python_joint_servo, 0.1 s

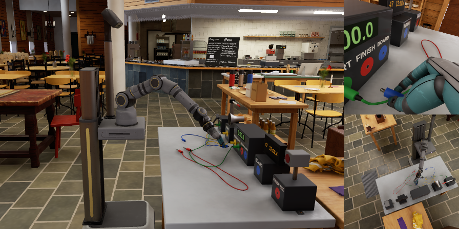R joints 30 55 -1 73 111 -16 -47, 606 -364 61, 57 0 -82, 0 -100 0, 3, tips 13 29 104, 13 50 106, 5 38 52. Torso joints 524. Base. Camera 204 -1855 588, 8 97 -23, 100 -8 2
arm.servo_j([0.532, 0.953, -0.020, 1.268, 1.938, -0.288, -0.826])
arm.gripper.move(0.003)
arm.move_thumb(0.013, 0.029, 0.104)
arm.move_index(0.013, 0.050, 0.106)
arm.move_middle(0.005, 0.038, 0.052)
torso.move(0.524)
base.move(0.000, 0.000, 0.000)

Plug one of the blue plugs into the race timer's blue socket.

arm.servo_j([0.535, 0.955, -0.017, 1.265, 1.939, -0.287, -0.829])
arm.gripper.move(0.000)
arm.move_thumb(0.014, 0.038, 0.101)
arm.move_index(0.014, 0.039, 0.103)
base.move(0.000, -0.005, 0.000)
